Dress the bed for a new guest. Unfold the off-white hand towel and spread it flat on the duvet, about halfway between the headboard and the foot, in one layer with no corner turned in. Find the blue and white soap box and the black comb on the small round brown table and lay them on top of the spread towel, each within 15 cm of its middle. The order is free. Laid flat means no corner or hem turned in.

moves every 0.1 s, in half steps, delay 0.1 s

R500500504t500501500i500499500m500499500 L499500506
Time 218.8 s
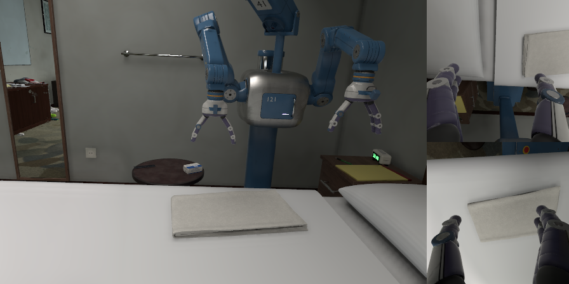C516 R503571506500600500600500504126t500425646i512574647m488574647e491465576 L616548474500600500400500497126t500575645i512426647m488426647e620473557

R500498502500504500500t500512500i500488500m500488500
R504500496502512500500
R512504487504522498500t500510499i500490499m500490499 L500498504
R521508478506532499500t500507499i500490499m500490499
R529510473506536499500t500506500i500489500m500489500
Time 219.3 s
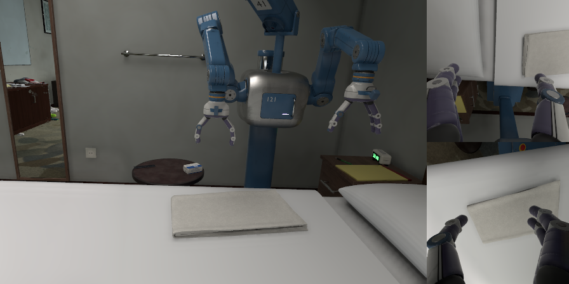C516 R505572503501600502600499493105t500438646i512560647m488560647e495465573 L616548474500600500400500497126t500575645i512426647m488426647e620473557

R536512470506536499500t500506500i500488500m500488500
R542514467504536498500t500506500i500488500m500488500
R546518465502536496500t500507500i500488500m500488500
R551522464502538496500t500508500i500488500m500488500
R557526462502538496500t500509500i500489500m500489500
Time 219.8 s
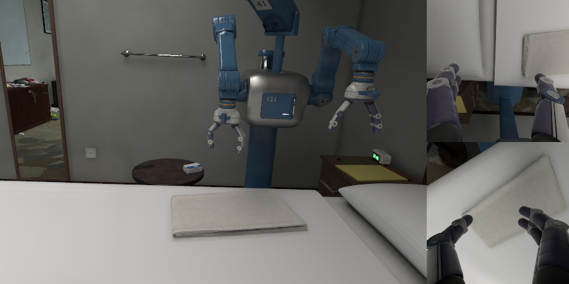C516 R516576494503600506592500461078t500448646i512542647m488542647e509468561 L616548474500600500400500497126t500575645i512426647m488426647e620473557

R561530461502538496500t500509500i500495500m500495500
R569534460501538494500t500509500i500496500m500496500
R573538460501538494500t500509500
R575542461501536494500t500502500i500497500m500497500
R579548461501538494500t500509499i500490499m500490499
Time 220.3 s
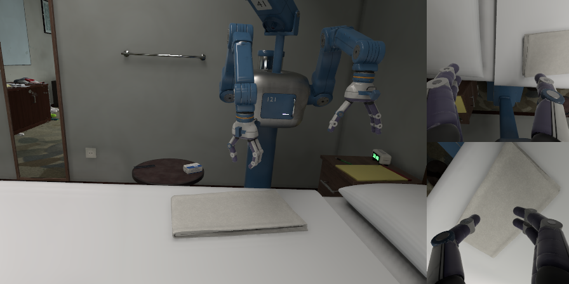C516 R532585483508599507575499433056t500461646i512534647m488534647e524476549 L616548474500600500400500497126t500575645i512426647m488426647e620473557

R581552461499538492500t500504500i500497500m500497500
R581554465499538492500t500512498i500493499m500493499
R576554469499536492500t500501500i500504500m500504500
R574554471499538492500
R568554470499538492500t500496501
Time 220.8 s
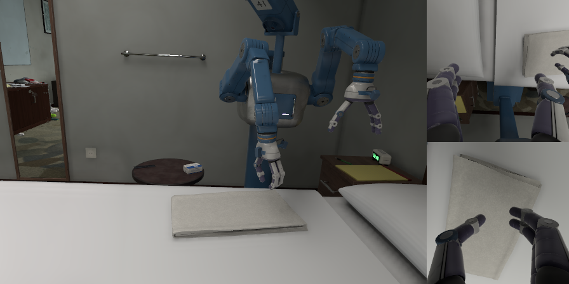C516 R553599473514599505549497413043t500469645i512529646m488529646e537490540 L616548474500600500400500497126t500575645i512426647m488426647e620473557

R564554473499536492500
R559554475497536492500
R549546480497532494500
R538536486499526494500
R523520495498516496500
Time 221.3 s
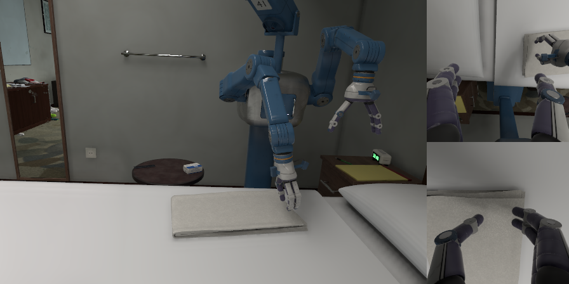C516 R568613466520598499520495402049t500466646i512532646m488532646e544504534 L616548474500600500400500497126t500575645i512426647m488426647e620473557

R508506501498508498500
R502498504
hold
hold
hold
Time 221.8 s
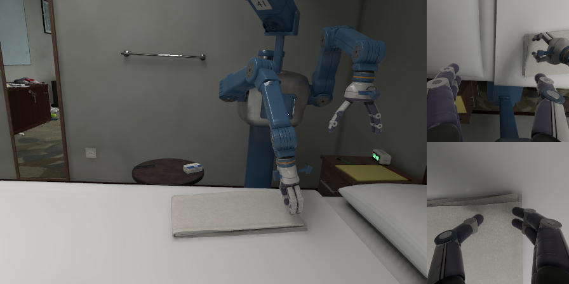C516 R570615465521598498515495401049t500466646i512532646m488532646e545507533 L616548474500600500400500497126t500575645i512426647m488426647e620473557

hold
hold
R501496506
hold
R501496506
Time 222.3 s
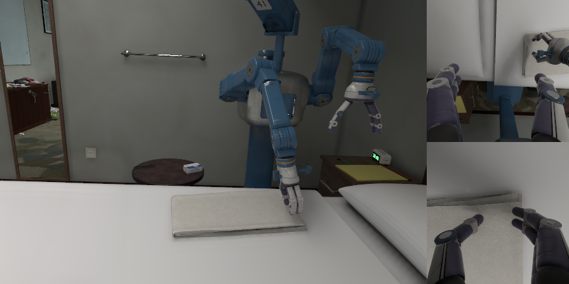C516 R570615465521598498515494401049t500466646i512532646m488532646e545507533 L616548474500600500400500497126t500575645i512426647m488426647e620473557

hold
R501500506
R501518506
R499532506
R499532506
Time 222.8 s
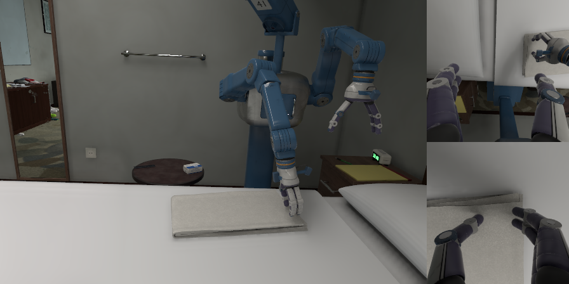C516 R570617465521598498515495401049t500466646i512532646m488532646e545508533 L616548474500600500400500497126t500575645i512426647m488426647e620473557

R499520506
R493508505
R485500504
R473498505
R467498504
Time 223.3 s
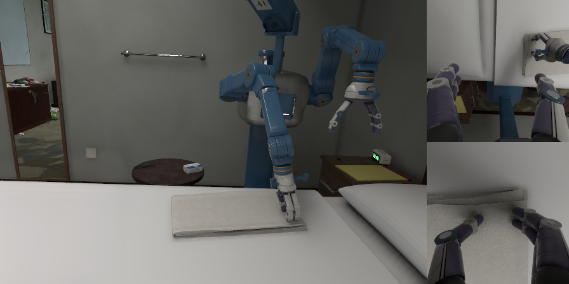C516 R567621465521598498515495401049t500466646i512532646m488532646e544512531 L616548474500600500400500497126t500575645i512426647m488426647e620473557

R463496504
R464496502
R462498501
R464498502
R463498504
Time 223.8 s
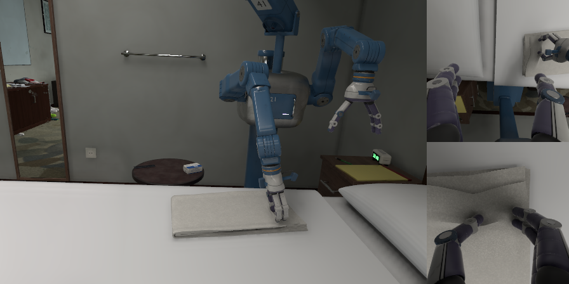C516 R558621464521598498515495401049t500466646i512532646m488532646e538510530 L616548474500600500400500497126t500575645i512426647m488426647e620473557

R463496504
R463498504
R464498502t500499500
R471498503
R481496504
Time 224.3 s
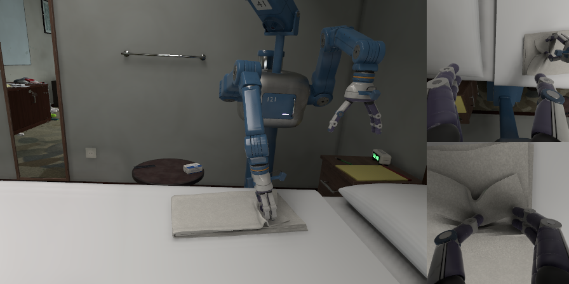C516 R548621464521598498515494401049t500466645i512532646m488532646e531509529 L616548474500600500400500497126t500575645i512426647m488426647e620473557

R493484505m500501501
R504470504
R519458506
R536456506
R562468507
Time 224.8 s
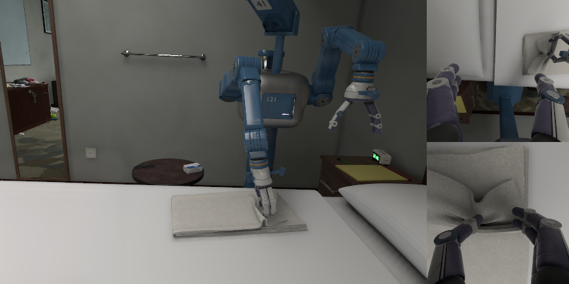C516 R549616464521598498515494401050t500465645i512532646m488533647e531506531 L615548474500600500400500497126t500575645i512426647m488426647e620473557

R582484508
R591496511
R587502512
R569504512
R545504511
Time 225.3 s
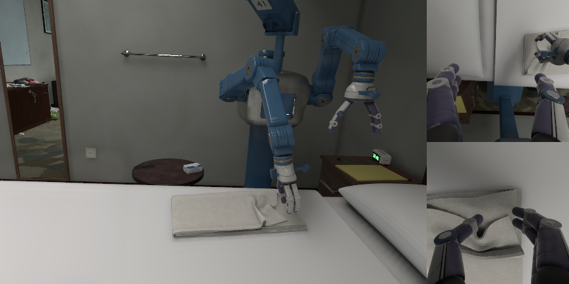C516 R569613465520598498515495401050t500465645i512532646m488533647e544506533 L616548474500600500400500497126t500575645i512426647m488426647e620473557

R521500509
R507498507
hold
hold
R495522505500490496500
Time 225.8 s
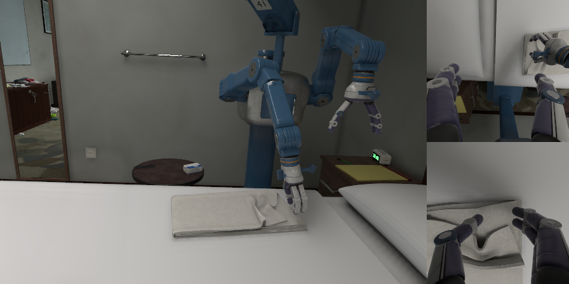C516 R573614465521598498515495401050t500465645i512532646m488533647e547507534 L616548474500600500400500497126t500575645i512426647m488426647e620473557

R491544507500482496500
R491548507500484496500
R495532505
R499516506
hold
